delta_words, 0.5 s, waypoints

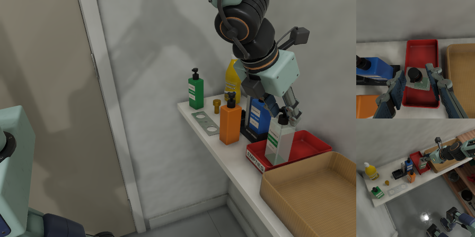R 229 270 466, 48 82 31, 55 0 -84, 41. Camera 421, -3 50 87, 100 6 0

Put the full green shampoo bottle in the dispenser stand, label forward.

R left 10 up 18 near 4 open 1
